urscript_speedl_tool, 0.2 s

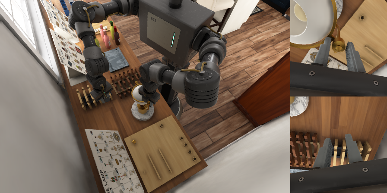R -232 806 432, 0 100 0, -70 0 -72, 27. L 25 789 404, 0 100 0, 78 0 -62, 30. Base. Camera 1079, 0 87 49, 100 0 0

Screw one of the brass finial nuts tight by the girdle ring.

speedl(in_tool([0.000, 0.000, 0.000, 0.00, 0.00, 0.00]), a=5) # right
rq_move(191) # right
speedl(in_tool([0.003, -0.002, 0.001, 0.00, 0.00, -0.08]), a=5) # left
rq_move(164) # left
set_base([0.000, 0.000, 0.00])
